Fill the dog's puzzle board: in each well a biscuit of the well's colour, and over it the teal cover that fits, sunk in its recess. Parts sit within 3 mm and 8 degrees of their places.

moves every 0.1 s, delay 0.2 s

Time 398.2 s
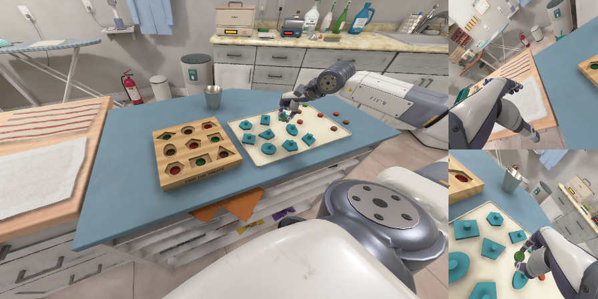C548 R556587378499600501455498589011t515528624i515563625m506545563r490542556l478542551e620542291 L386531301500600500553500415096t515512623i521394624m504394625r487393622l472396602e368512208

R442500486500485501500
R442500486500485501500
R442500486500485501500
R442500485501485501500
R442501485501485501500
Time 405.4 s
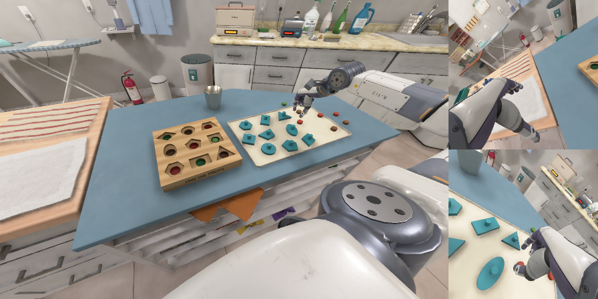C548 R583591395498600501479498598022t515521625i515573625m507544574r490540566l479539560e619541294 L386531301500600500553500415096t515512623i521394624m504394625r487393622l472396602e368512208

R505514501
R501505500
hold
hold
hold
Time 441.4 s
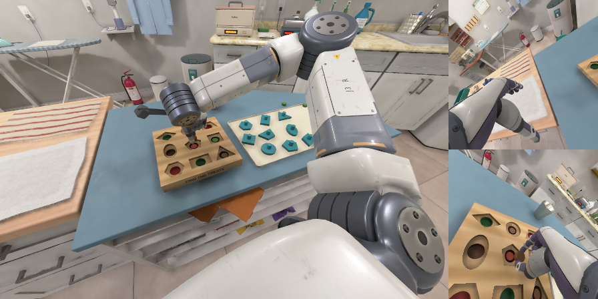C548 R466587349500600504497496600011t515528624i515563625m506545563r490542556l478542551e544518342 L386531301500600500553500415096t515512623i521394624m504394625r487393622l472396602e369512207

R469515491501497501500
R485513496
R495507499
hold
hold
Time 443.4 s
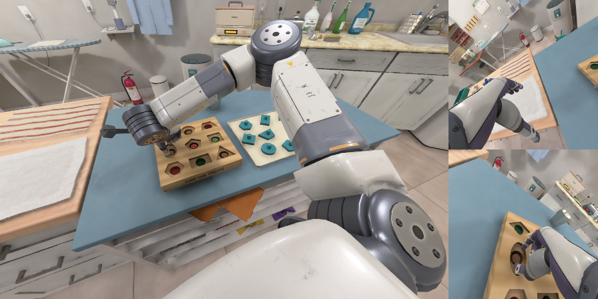C548 R446596344500600505491495599019t515523624i515571626m507543570r491540562l479539555e523521341 L386531301500600500553500415096t515512623i521394624m504394625r487393622l472396602e369512207

R500486500l500500502
R509480507t500498500i500502500r499500502
R526481519499502500500l500500501
R542486530499504500500i500501500
R549492535499505500500
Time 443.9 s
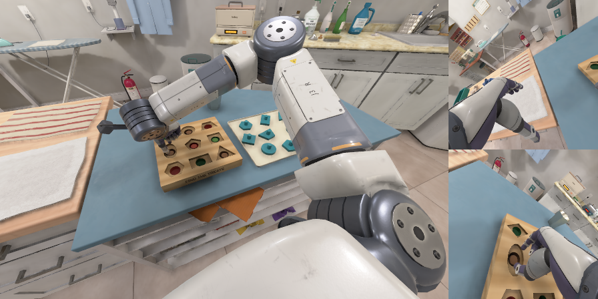C548 R447591344500600505491495599020t515523624i515572626m507543574r490540565l479539559e525519341 L386531301500600500553500415096t515512623i521394624m504394625r487393622l472396602e369512207

R550496536500505500500e553502501
R550499536500505500500e553504498
R549499536500505500500
R549500536499505500500
R550500537499505500500
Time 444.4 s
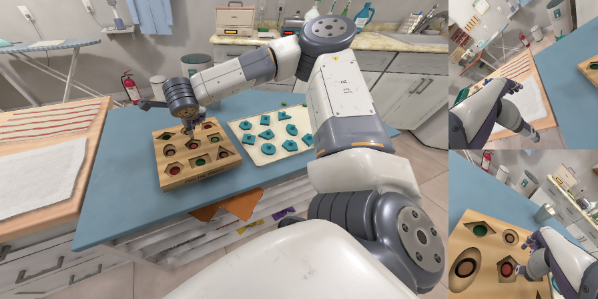C548 R469587360500600504498496600022t515521624i515573626m507543574r490540566l478539559e550519342 L386531301500600500553500415096t515512623i521394624m504394625r487393622l472396602e368512207

R550500537500505500500
R550500536500505500500e540511488
R550500536500506499500
R549500535500505500500
R549500536500505500500
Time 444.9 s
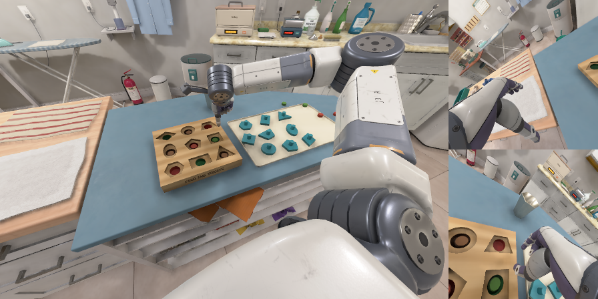C548 R494587378499600502507498600022t515521624i515573626m507543574r490540566l478539559e574526337 L386531301500600500553500415096t515512623i521394624m504394625r487393622l472396602e368512207

R550500536500505500500
R549500536500505500500
R549500536500505500500e520509488
R549500536500505500500
R549499536500505499500
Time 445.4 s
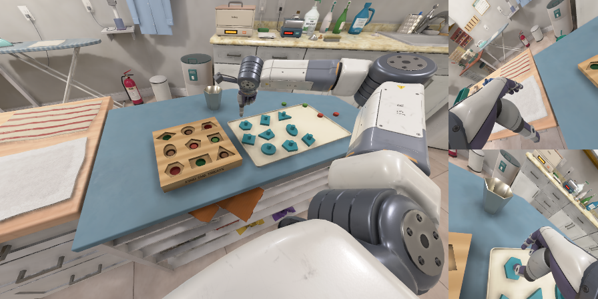C548 R518588395500600502515498599022t515521624i515573626m507543574r490540566l478539559e589533331 L386531301500600500553500415096t515512623i521394624m504394625r487393622l472396602e368512207

R550500536500505499500
R549500536500505500500
R550500536500506500500
R549500536500505500500
R549501536500505500500
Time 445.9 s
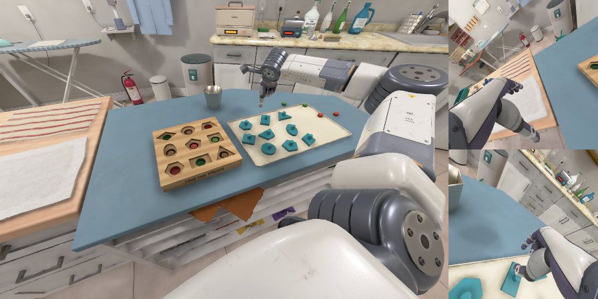C548 R543587413500600501523499597022t515521624i515573626m507543574r490540566l478539559e594536327 L386531301500600500553500415096t515512623i521394624m504394625r487393622l472396602e369512207

R549502536500505500500
R549504535500505500500
R547511534500505500500
R544519532500505499500
R534524526
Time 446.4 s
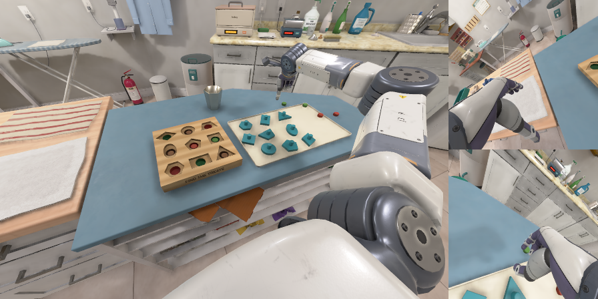C548 R568588431500600500532500595022t515521624i515573626m507543574r490540566l478539559e592538330 L386531301500600500553500415096t515512623i521394624m504394625r487393622l472396602e369512207

R520525516501502499500
R507519507501501500500
R502509502
R500502500
hold
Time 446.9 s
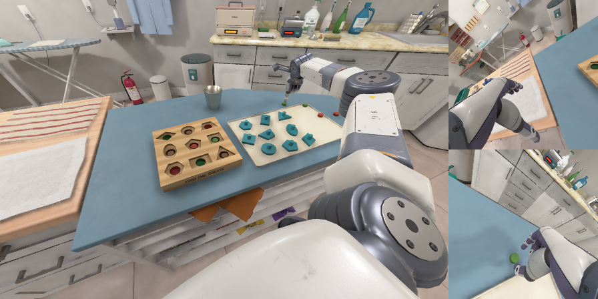C548 R582598441500600500537500593022t515521624i515573626m507543574r490540566l478539559e584542336 L386531301500600500553500415096t515512623i521394624m504394625r487393622l472396602e369512207

hold
R500506500
R500512500t500505500i500494500
R500517500
R499516500i500494500
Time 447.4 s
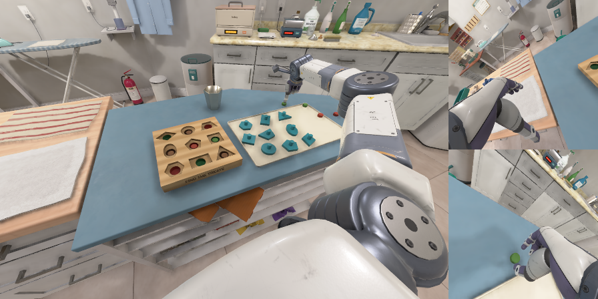C548 R582599441500600500537500593022t515521624i515573626m507543574r490540566l478539559e583542336 L386531301500600500553500415096t515512623i521394624m504394625r487393622l472396602e369512207

R499510500t500504500i500494499
Rt500503500i500494500
Rt500504500i500494500
Rt500503499i500496499
Rt501507498i501493497m500500498r500500497l501500498
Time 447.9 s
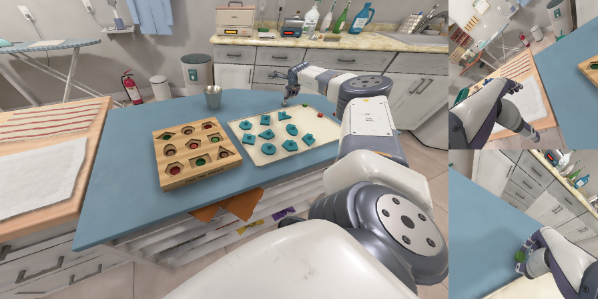C548 R582605441500600500537500593012t515527624i515565626m507543574r490540566l478539559e583544336 L386531301500600500553500415096t515512623i521394624m504394625r487393622l472396602e369512207

Rt501510497i502491496m500500497
Rm500500497l501501497
R500495500t500511498i501491498m500500497r500500497
R500486500t501510498m500500497l501500498
R496473496m500500497r500500497l500500498
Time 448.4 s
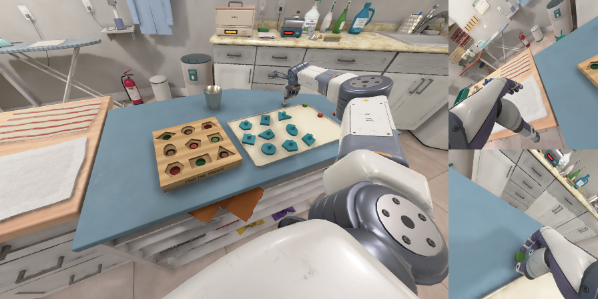C548 R582605441500600500537500593011t515527624i516563625m507543571r490540563l479540557e583544336 L386531301500600500553500415096t515512623i521394624m504394625r487393622l472396602e369512207

R488462487500501500500
R477460476i502490497m500500497r500501497l500500498
R468469466500502500500
R462481459500502500500t500509498m500500497r500501497l500501498e523494483
R459491457500503500500e520497483
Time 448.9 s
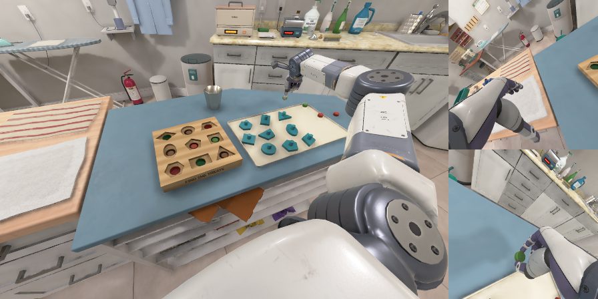C548 R578592437500600500538500593011t515528624i515564625m507543567r490540560l479540554e588539332 L386531301500600500553500415096t515512623i521394624m504394625r487393622l472396602e369512207

R458497456m500501498r500501498l500501498
R456500456500502500500
R456500455500502500500
R457501455499503500500t501510498m500501499r500501499l500501499
R457501455499503500500
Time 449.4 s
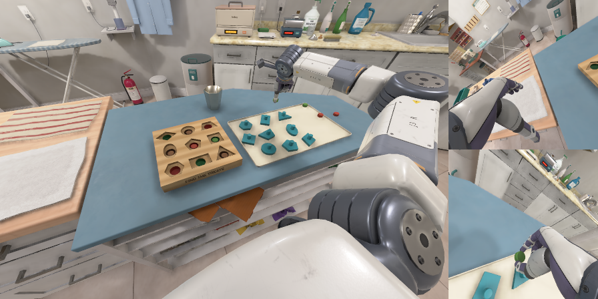C548 R558586416500600502541498591011t515528624i516563625m507544564r490542557l478541551e597539325 L386531301500600500553500415096t515512623i521394624m504394625r487393622l472396602e369512207

R457502456e493493505
R456502455499502499500e489490508
R456502455499502500500e483486511
R456501455499503500500e480486513
R457501456
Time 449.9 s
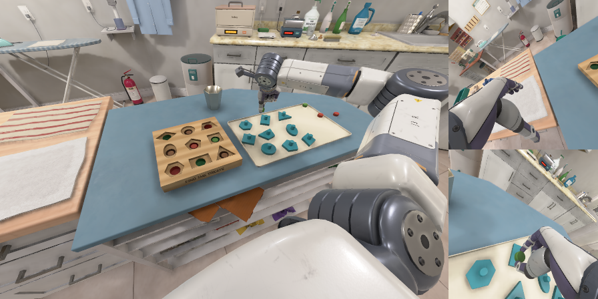C548 R537586395501600503545497589012t515528624i516563625m507545563r490542556l478542551e596537326 L386531301500600500553500415096t515512623i521394624m504394625r487393622l472396602e369512207

R456501455500502500500
R456501455500502500500
R456501455500503500500
R456501455499503499500e454480518
R457501456
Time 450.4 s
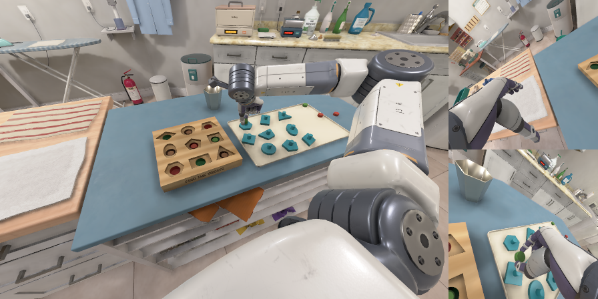C548 R515586373501600504548496587012t515528624i516563625m507545563r490542556l478542551e584530333 L386531301500600500553500415096t515512623i521394624m504394625r487393622l472396602e369511207

R457500456499502500500e446475511
R457501456500502500500e441473507
R457501455500503500500e435467500
R458505456e434476497
R459508458500502500500e435480493
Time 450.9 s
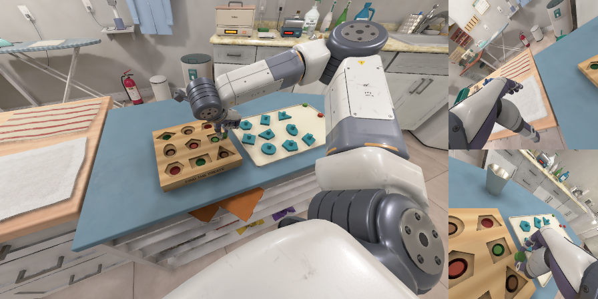C548 R494587351502600504552496585012t515528624i516563625m507545563r490542556l478542551e559519340 L386531301500600500553500415096t515512623i521394624m504394625r487393622l472396602e369512207

R466512465500502500500e443486491
R477515477e459494493
R488514488e478501498
hold
hold
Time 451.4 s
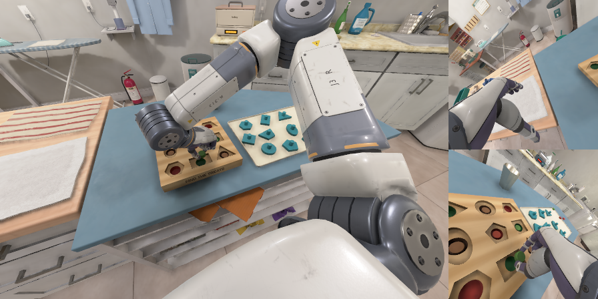C548 R476591333503600505555494583012t515528624i516563625m507545563r490542556l478542551e530510338 L386531301500600500553500415096t515512623i521394624m504394625r487393622l472396602e369512208

hold
hold
R500506499
R500512499t501508498i500493498
R500513500t500503499i500498499
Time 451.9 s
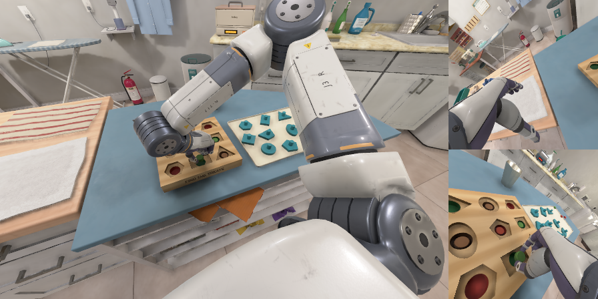C548 R475593332503600504555495583012t515528624i516563625m507545563r490542556l478542551e527511338 L386531301500600500553500415096t515512623i521394624m504394625r487393622l472396602e368512207

R500508501t500499500i500501500
Rt500497500i501503500
Rt500495500i501505500
R500497499t500494500i500506500m500499505r500500503l501498503
R500494500t500496500i499504500m500499506r500499503l500499503
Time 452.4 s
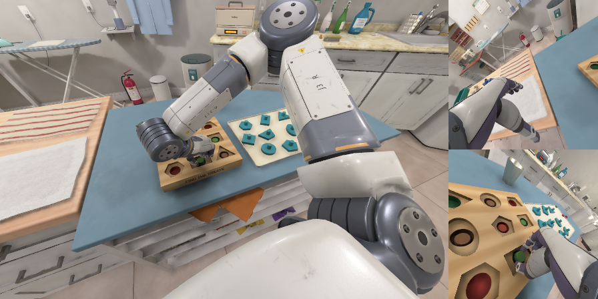C548 R475597332503600504555495583014t515526624i515566625m507545563r490542556l478542551e526513339 L386531301500600500553500415096t515512623i521394624m504394625r487393622l472396602e369512207

R500494500t500499500m499500506r500498507l501498506
Rt500501500m499500506r500500504l500499503
Rm500499505r500499503l501498504
Rm500499504r500500502l501499503
Rm500500502
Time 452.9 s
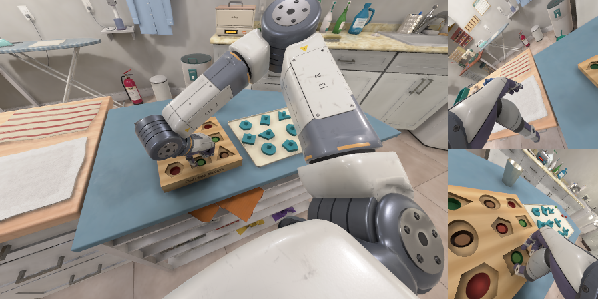C548 R475596332502600504555495583021t515522624i515571625m506544570r490541562l478540556e527512338 L386531301500600500553500415096t515512623i521394624m504394625r487393622l472396602e369512207

R500496500r500500502
R500487500m500500501r500500502l500500501
R510481505t500498500i500502500
R527480514500501500500
R543486522499501500500i500501500
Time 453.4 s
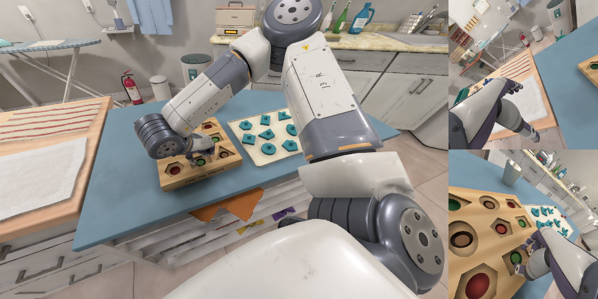C548 R475594332503600504555495583020t515522624i515571625m506543574r490541565l479539559e527511338 L386531301500600500553500415096t515512623i521394624m504394625r487393622l472396602e369512207

R552491526e566501499
R555497527499501500500e569506496
R554498527500501500500e568511493
R553499527500502500500e570517490
R553500527e567522485
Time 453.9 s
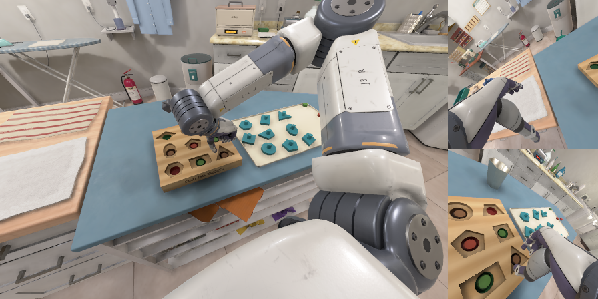C548 R495587341502600503556496583022t515521624i515573625m506543574r490541565l479539559e553510337 L386531301500600500553500415096t515512623i521394624m504394625r487393622l472396602e368512207

R554501527e566528480
R554500528500501500500
R553500527e560546475
R554500527e554555472
R554500527501502500500e547554469
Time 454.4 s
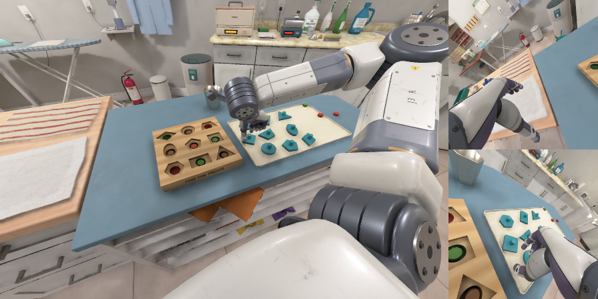C548 R521587354502600502557497582022t515521624i515573625m506543574r490541565l479539559e587522329 L386531301500600500553500415096t515512623i521394624m504394625r487393622l472396602e369512207

R555500527
R554500527500501500500
R553500527500501499500
R553500528
R554500527500501500500
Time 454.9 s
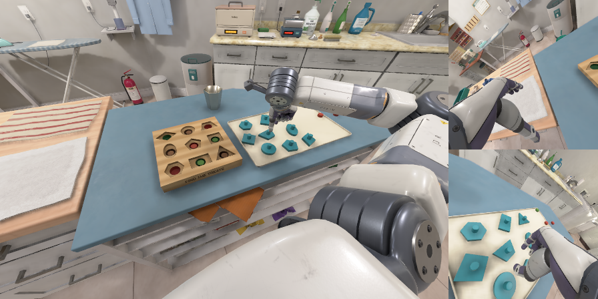C548 R548587368501600502559498581022t515521624i515573625m506543574r490541565l479539559e609547313 L386531301500600500553500415096t515512623i521394624m504394625r487393622l472396602e368512207

R553500527500501500500
R553500527
R554500528500501500500e505514487
R553500527e503512491
R553499527500501500500e502507494
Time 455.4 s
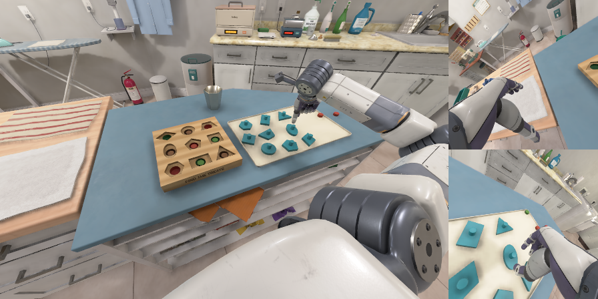C548 R574587381501600501560499580022t515521624i515573625m506543574r490541565l479539559e616558302 L386531301500600500553500415096t515512623i521394624m504394625r487393622l472396602e368512207

R553500527e501503497
R553499528501501500500
R553500528501501500500
R552499528501502500500
R552500528
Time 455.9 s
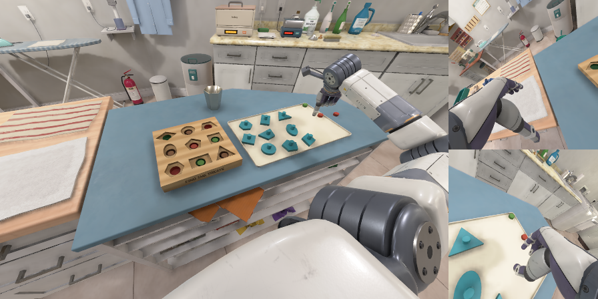C548 R601588394500600500561500579022t515521624i515573625m506543574r490541565l479539559e616561299 L386531301500600500553500415096t515512623i521394624m504394625r487393622l472396602e369512207

R552501528500501500500
R551504528
R549510528
R546519526501501500500
R536523521
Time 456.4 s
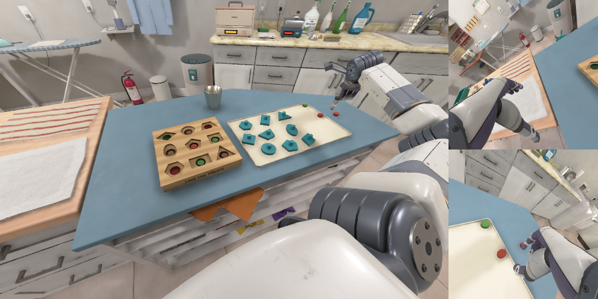C548 R628588407499600499563501578022t515521624i515573625m506543574r490541565l479539559e614554306 L386531301500600500553500415096t515512623i521394624m504394625r487393622l472396602e369512207

R521523513501501499500
R508517507
hold
R500502501
hold
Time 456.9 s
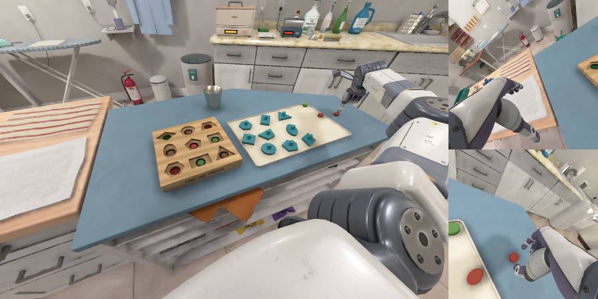C548 R643598414500600499564500577022t515521624i515573625m506543574r490541565l479539559e608547315 L386531301500600500553500415096t515512623i521394624m504394625r487393622l472396602e369512207

hold
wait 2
R499500500
R498500501
hold
hold
